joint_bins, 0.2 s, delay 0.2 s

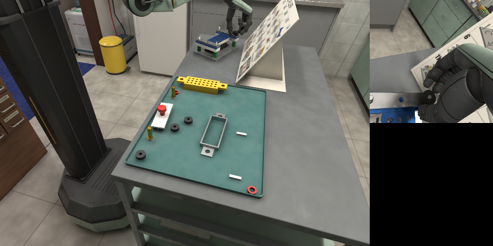R joints -46 31 73 -6 -68 10, 567 511 972, 0 0 -100, 80 60 0, 33, tips 20 30 149, 31 82 150, 8 82 150, -13 49 79. Torso joints 768. Camera 703 -604 1370, -24 70 -68, 94 34 1

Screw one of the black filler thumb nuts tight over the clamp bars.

128 128 128 128 128 128 42 128 130 128 128 125 128 128 125 128 128 128 128 128
